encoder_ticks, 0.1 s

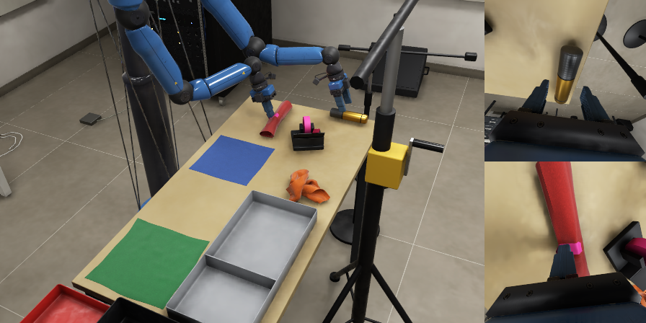R joints -56 14 86 -16 -89 144, 404 152 43, 33 0 -94, 94 0 33, 0. L joints 8 30 67 3 -77 -9, 683 294 69, 34 0 -94, 1 100 1, 62. Torso joints 771. Base. Camera 1190 -1476 1165, -40 69 -60, 89 46 -6
1413,2211,3026,1865,1035,3691,0,2144,2389,2806,2079,1172,1942,62,771,0,0,2048

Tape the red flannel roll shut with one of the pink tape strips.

1416,2214,3021,1857,1045,3689,4,2144,2390,2804,2079,1173,1942,62,771,0,0,2048
